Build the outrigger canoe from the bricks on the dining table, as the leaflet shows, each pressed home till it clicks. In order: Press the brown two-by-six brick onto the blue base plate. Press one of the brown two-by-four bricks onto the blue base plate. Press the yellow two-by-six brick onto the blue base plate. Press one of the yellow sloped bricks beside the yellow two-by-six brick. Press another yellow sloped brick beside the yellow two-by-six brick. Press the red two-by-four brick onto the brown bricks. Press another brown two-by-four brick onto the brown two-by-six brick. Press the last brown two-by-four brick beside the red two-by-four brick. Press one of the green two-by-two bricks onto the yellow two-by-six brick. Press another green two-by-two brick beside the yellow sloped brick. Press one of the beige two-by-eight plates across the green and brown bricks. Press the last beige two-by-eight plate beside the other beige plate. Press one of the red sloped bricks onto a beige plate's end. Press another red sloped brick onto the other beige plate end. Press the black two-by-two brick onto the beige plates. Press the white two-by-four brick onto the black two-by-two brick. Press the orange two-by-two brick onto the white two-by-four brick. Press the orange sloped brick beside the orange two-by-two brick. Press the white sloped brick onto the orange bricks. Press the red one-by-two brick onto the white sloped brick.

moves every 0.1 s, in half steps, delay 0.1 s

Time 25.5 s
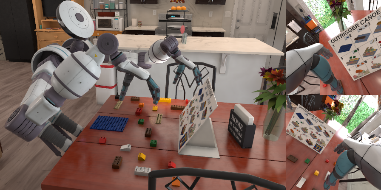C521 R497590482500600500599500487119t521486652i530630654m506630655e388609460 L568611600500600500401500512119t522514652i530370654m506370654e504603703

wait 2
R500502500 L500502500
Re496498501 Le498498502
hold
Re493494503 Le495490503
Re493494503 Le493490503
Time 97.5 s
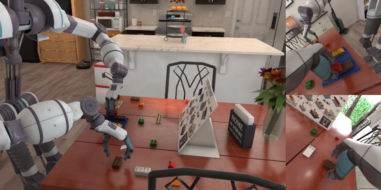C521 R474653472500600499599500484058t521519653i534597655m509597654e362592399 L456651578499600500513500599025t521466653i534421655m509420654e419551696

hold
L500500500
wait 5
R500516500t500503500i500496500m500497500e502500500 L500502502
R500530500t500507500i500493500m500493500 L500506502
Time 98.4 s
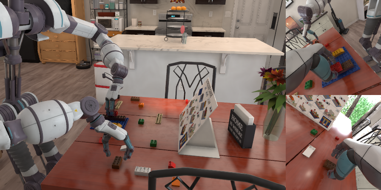C521 R474653472500600499599500484058t521519653i534597655m509597654e362592399 L456651578498600500513500599025t521466653i534421655m509420654e419551695

R500536500t500510500i500490500m500490500 L500508500
R500530502t500511500i500489500m500489500 L503508496
R500518500t500510500i500489500m500489500 L503506496
R500508500t500509500i500494500m500490500 L501508496
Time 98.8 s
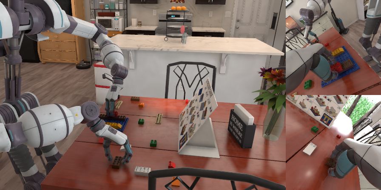C521 R474659472500600499599500484042t521526653i534588655m509589654e362594400 L456652578498600500513500599025t521466653i534421655m509420654e420552695

Rt500508500i500494500m500495500 L500512498t504468489
Rt500504499i500496499m500498499 L500518498502498500500
Rt502518495i499489497m499492496 L498524498506500499500
Rt503531489i498483494m499485493 L498526498508500500500t504466488m499515494
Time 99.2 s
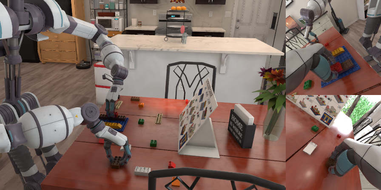C521 R474660471500600499599500484028t521533654i534581655m509581655e361594400 L456653577499600500513500599025t521466653i534421655m509420654e420553695

Rt504535487i497482494m499484493 L499522504496500501500
Rt504536487i497480494m499481493 L500520508483500503500t504463486i497517494m499515494
Ri497480493 L500512508487500502500t504462486
L500504502502500500500
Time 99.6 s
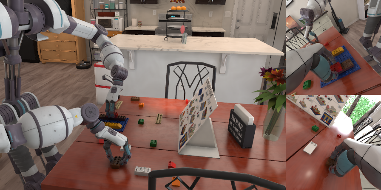C521 R474660471500600499599500484025t521535653i534580655m509581654e361594400 L456654577498600498513502599025t521467653i534422654m508421653e419553695

Rt504535487m499482492 L500502498506500499500i498519494
Rt504533488i497482494m499483493
Rt504532488m499484493
Rt503531489i498483494
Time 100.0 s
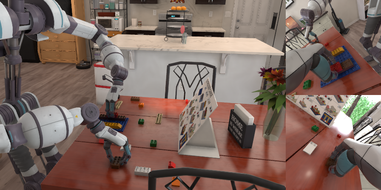C521 R474660471500600499599500484025t521534653i534579655m509580654e361594400 L456654577499600499513501599025t521466653i534421654m508420654e420553695

Rm499485494 L500504500502500500500
hold
hold
hold
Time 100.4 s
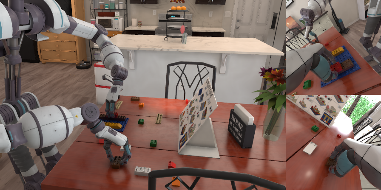C521 R474660472500600499599500484025t521534653i534579655m510580654e361594400 L456654577499600500513501599025t521466653i534421654m508420654e420553695

R501474518500492500500 L500502502t502481495i499510497m500509497
R498448542500482500500 L500500502t501500500i500501500m500501500
R499436581500466500500e540484501 Lt500501500i500499500m500499500
R495448613500452502500e557490511 L500500500
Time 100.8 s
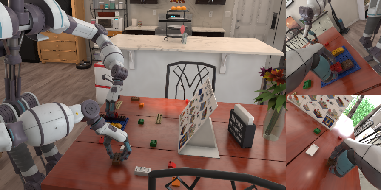C521 R474655475501600499599499490025t521534653i535579655m510580655e363593400 L456654577499600500513500599027t521468653i534421655m509420654e420553695

R497460636500442502500e571498523 L500498500t500499500i500499500m500499500
R495472646502438502500e577504533 L500492500t500500499i500499500m500499500
R494482650502436500500e584504542 L502472502t500503500i500495500m500495500
R494492650502434500500e589502549 L504454509t500507500i500489500m500490500
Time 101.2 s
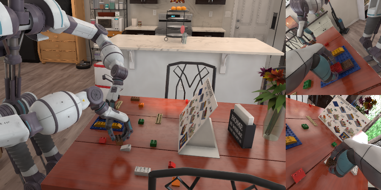C521 R473647497500600499598500521025t521534653i535579655m510580654e376593404 L456654577498600500513500599030t521469653i534419655m509418654e420553695

R493500649502434500500e593500558 L513448531t500510500i500488500m500489500
R494500650502436500500t504531490i497484495e598498565 L524456559t500510500i500488500m500489500
R494502650502436500500e600494574 L539470595
R494502650502436502500 L551482621500502500500
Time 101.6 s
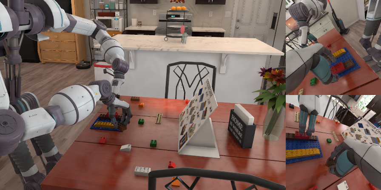C521 R473646527501600499579500562025t521534653i535579655m510580654e395593415 L458645581499600500513500599049t521477653i534408655m509408654e417544699

R494500650502436502500 L556492635t501501500
R495502646502438502500 L556500637500502500500
R495508623502446500500 L558502637
R498514597502458500500 L558504637
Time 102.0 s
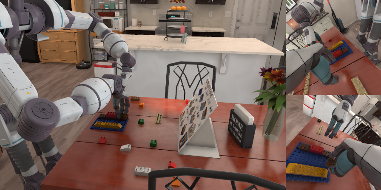C521 R472646560500600499539501592025t522534653i534579655m510580654e416590434 L469641609499600500514500599058t521481653i534403655m509403654e410532704

R499524559502474500500 L556510635
R499528526502488500500 L556518635502502498500
R499522506 L555528628
R500512500 L549536617
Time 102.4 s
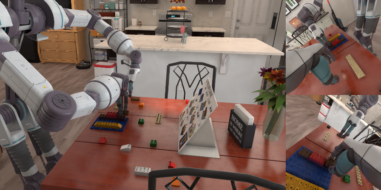C521 R472649574500600499520501598025t522534653i534579655m510580654e424590446 L480642633499600499514501599058t521481653i534403655m509403654e407528705

L536544588
R500504500 L524546559
Rt504530490 L511534527
L505516507
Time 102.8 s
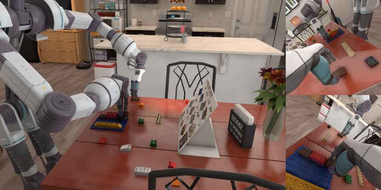C521 R472652574500600500519500598025t522534653i534579655m510580654e423591446 L490651655500600499515501599059t521481653i534403655m509403654e410534704

L498504498
hold
R500500500
hold
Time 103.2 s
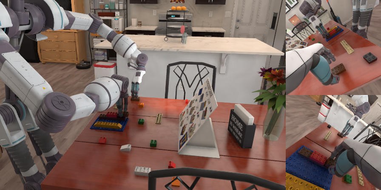C521 R472652574500600500519500598025t522534653i534579655m510580654e423591446 L490653656500600500515500599059t521481653i534403655m509403654e410535703

hold
hold
hold
hold
R494504499500498502500 L500516498498502500500t500496500i500504500m500503500
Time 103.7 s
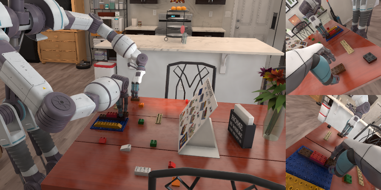C521 R472652574500600500519500598025t522534653i534579655m510580654e423591446 L490653656500600500515500599059t521481653i534403655m509403654e410535703

R492508500499496504500 L500532498t500493500i500507500m500506500e514514492
R493510503 L500538498t500490500i500510500m500509500e512518492
R499508504 L504526501500500498500t500489500i500511499m500511500
R500508502 L500518500t500490500i500511500m500511500
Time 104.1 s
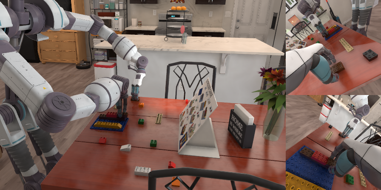C521 R470653574499600499517501598025t522534653i534579655m510580654e423591447 L490658656500600499516501599043t522474653i534411655m509410654e412537702

R500508502e504498503 Lt500491500i500511500m500511500
R500512502 L500500500t500492500i500504500m500504500
R500518500498500502500 Lt500496499i499502499
R500522500491500502500 Lt502482494i498508497m500507496
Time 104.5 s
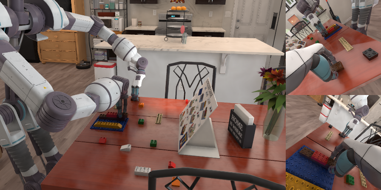C521 R471654575499600499518501598025t522533653i534579655m510579654e424591447 L490660656501600499516500599028t521467654i534419655m509419655e413539702

R502526502489500502500 Lt503470489i498516495m499514493
R500522498504500501500t503532489i497483494 Lt504466487i498518494m499516493
R500520492519500497500t503535488i497483494m499485494 Lt503466488i497520494m499517493
R500512492513502498500t503537487i497482494m499485494
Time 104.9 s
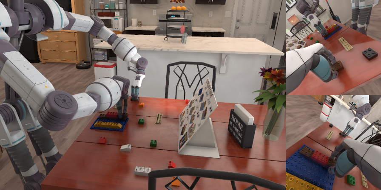C521 R471655575498600499517501598025t522532653i534577654m509578653e425590449 L490660656501600499516500599025t522465652i534419654m508419654e413539702

R501506496496502499500t503537487
R502504500491500502500m498483493
hold
hold
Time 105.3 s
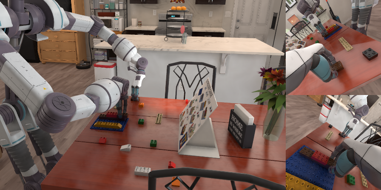C521 R470655575498600500518500598025t522533653i534578655m509579654e423592447 L490660656501600499516500599025t521465653i533420655m508420654e413539702

hold
hold
R500504498t502519495i499491497m500492497
R500502498t501500500i500499500m500499500
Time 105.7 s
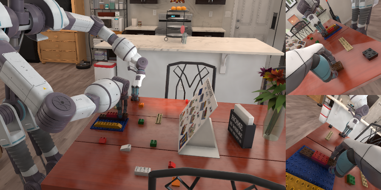C521 R471655575498600500518500598025t521533653i533578655m509579654e423591447 L490660656501600499516500599025t521465653i533420655m508420654e413539702

Rt500499500i500501500m500501500
R500502498
R500500500t500500499i500501500m500501500
R500494500i500501500m500501500
R498478500500502500500t500496500i500505500m500505500
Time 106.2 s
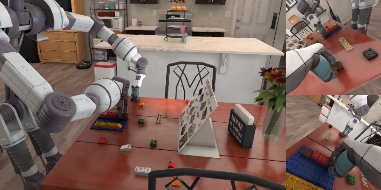C521 R471655575498600500518500598029t522531653i534580655m509581654e423591447 L490660656501600499516500599025t521466653i533420655m508420654e413539702

R498462498500508498500t500493500i500510499m500509500
R495458493500526498500i500510499m500509500
R494464491500542500500t500497500i500506500
R488478486498558500500
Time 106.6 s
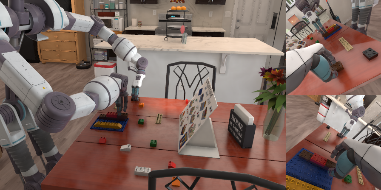C521 R470648574499600500525500597044t522525653i534589654m509589654e423591445 L490660656501600499516501599025t521466653i533420655m508420654e413539702

R489488484498568498500
R487498483498572498500
R489504484498566498500
R492514488498550498500e458546519
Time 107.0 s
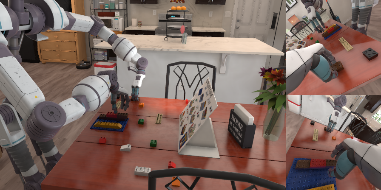C521 R468645571499600500564501576046t522524653i534591655m509591654e413600444 L490660656501600499516500599025t521466653i533420655m508420654e413539702

R495520493498532498500e471530515
R496524497498516498500e484518509
R498524500496506499500e490510508
R501522504490500500500e507504518
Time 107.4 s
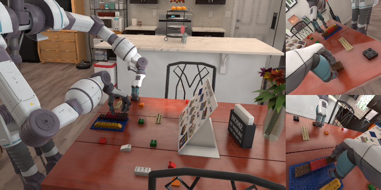C521 R467648569499600500582500557046t522524653i534591655m509591654e406607447 L490660656501600499516500599025t521466653i533420655m508420654e413539702

R501520506487500502500e514498523
R498524498504500501500
R496524487518500499500m501503502
R496514487512498500500i501504501m501504503
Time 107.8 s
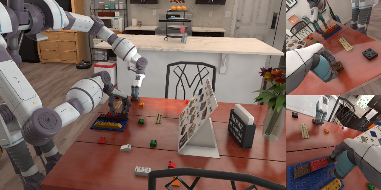C521 R467650570500600496582502557044t522524653i533589654m509589653e407608448 L490660656501600499516500599025t521466653i533420655m508420654e412539702

R498500498495500503500m501504504
R502486502489500506500
R506476503i499500500m500502502
R518472503m499501500
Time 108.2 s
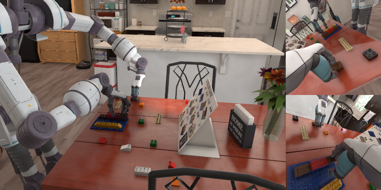C521 R467649569501600501582499557047t522524653i534592655m510592656e405608446 L490660656501600500516500599025t521466653i533420655m508420654e413539702

R530474504i500499500m499499499
R530482502
R522488500m500499499
R510496502
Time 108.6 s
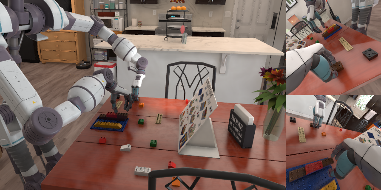C521 R471644569500600500582500557047t522524653i534591655m509592655e409606448 L490660656501600499516500599025t521466653i533420655m508420654e413539702

hold
hold
hold
R511500486500494500500t500497501i500504500m500504500e507486483 L490462486
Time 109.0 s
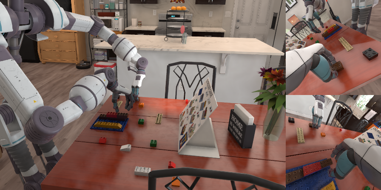C521 R473644569500600500582500557047t522524653i534591655m509592655e410605449 L490660656501600499516500599025t521466653i533420655m508420654e413539702

R525502466500488500500t500495501i500506500m500506500e511472463 L478426465
R547500433500476500500 L458404433
R562502408500466500500t500497500 L437412403
R580500387500458500500 L426422382500500502500
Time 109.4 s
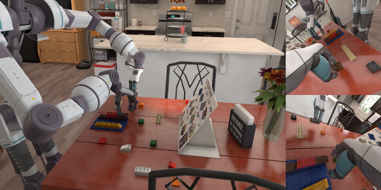C521 R477644563500600499577501564056t522520654i534596655m509597655e412600442 L486648650501600500516500599025t521466653i533420655m508420654e408530705

R587500380502456500500 L423432376
R590500378502454502500 L420448375
R590500378502454502500 L420462375
R590504378502454502500 L420484373498500502500
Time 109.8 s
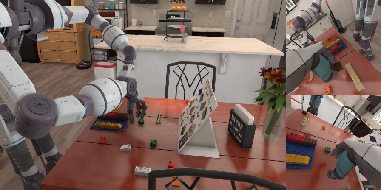C521 R495644537500600499551501586058t521519653i534597655m509597655e415585426 L468633623501600501516499599025t521466653i533420655m508420654e403520707

R587512380502456500500 L420504373
R579522395502462500500 L420526373m499516494
R565530414500468500500 L421538377498500502500
R540540447498478502500 L427548389
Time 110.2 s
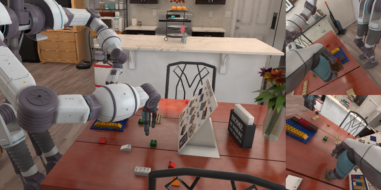C521 R512647514500600500524500597058t521519653i534597655m509597655e419577423 L452635597500600501516499599025t521466653i533420655m508420654e406525706

R521540473498490500500 L438556405e537582474
R505530493 L459562437e529570475
R500514498498500500500 L480562466
R500502500 L492544488
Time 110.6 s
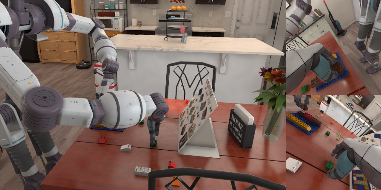C521 R515653508499600500517500599058t521519653i534597655m509597655e421579428 L442645581500600501516499599025t521466653i533420655m508420654e413542701

L496522497
L500506502
hold
hold
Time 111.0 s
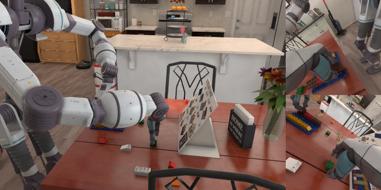C521 R516654509500600499517501599058t521519653i534597655m509597655e421579428 L441651580500600500516500599025t521466653i533420655m508420654e414547699

hold
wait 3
R502516500t500505500i500496500m500496500 L506504503500498500500
R502530498t500508500i500492500m500493500 L511506504
R500536500t500511500i500490500m500490500 L510508502
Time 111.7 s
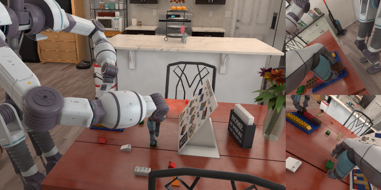C521 R516655508499600499517501599054t521521653i534595655m509595655e421579428 L441652580500600500515500599025t521466653i533420655m508420654e414546699

R502526500500500498500t500512500i500489500m500489500 L505506497
R500516500t500511500i500489500m500489500 L499506494
Rt500505500i500494500m500494500e502498498 L497508495
R500502500t500499500m500498500 L496514497
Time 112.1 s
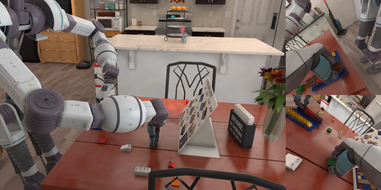C521 R516660508500600500517500599029t521533654i534582655m509583655e420582430 L442653580500600500515500599025t521466653i533420655m508420654e414548699

R500502500t501512497i499493498m500494498 L498520500504500501500
Rt503527491i498487496m499488495 L498522500508500501500
Rt504537486i497482494m499484493 L498522498508500500500
Rt504535487 L497522504494500501500
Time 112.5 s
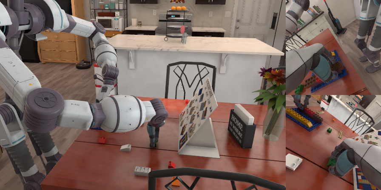C521 R516660508500600499517500599026t521534653i534581655m509581655e421581430 L442654580500600502515498599025t520466653i533421654m508420654e415549698

Rt504535487i498481494m499482493 L499520508481500503500
Rm499483493 L499512508489500502500
Rt504533488 L500506502504500501500
Rt503531489i498483495m499485494 L498504500
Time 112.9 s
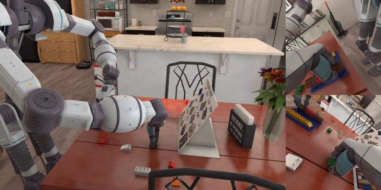C521 R515660508500600500517500599025t521535653i534580655m509581654e421581430 L442654580499600497515503599025t520466652i533421654m508420654e414548699

Rt503529490i497484495m499486494
Rt503527491i498485495m499487495
Rt503526492i498486496
L500504502502500500500
Rt502525492m500488495
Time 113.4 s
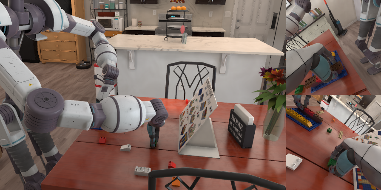C521 R516660508500600500517500599025t521535653i534581655m508581654e421581430 L442654580499600499515501599025t520466653i533421654m508420654e414548699

hold
hold
R486478512 Lt502481495i499509497m500508497
R467458524 L500502500t500501500i500501500m500501500
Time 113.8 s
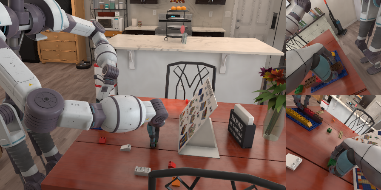C521 R516660508500600499517500599025t521535653i534581655m509581654e421581430 L442654580499600500514501599025t520466653i533421654m508420654e414548699

R436448547 Li500499500m500499500
R410458567e476494465
R391470583e475502471 L500498502t500499500i500499500m500499500
R386480589e477508480 L500488502t500500499i500499500m500499500
